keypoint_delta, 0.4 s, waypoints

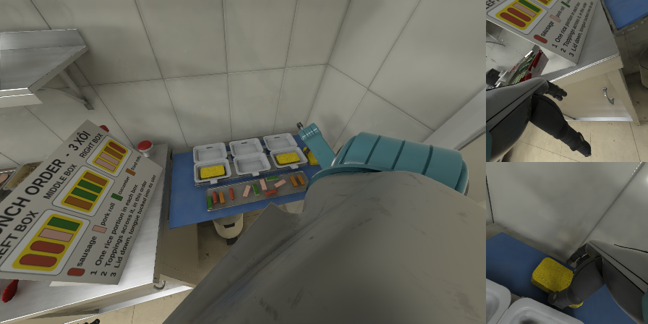R 356 591 564, -3 97 25, 99 0 11, 46, tips 15 5 124, 15 89 125, 6 43 74. L -342 586 -87, 0 100 0, 74 0 -67, 96, tips 15 12 123, 21 -106 124, 4 -106 125. Base. Head -48 49. Camera 627, 0 76 65, 100 0 0

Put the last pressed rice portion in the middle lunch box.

R500507500506501501495501499t500501500i500493500m500500500 B500500500
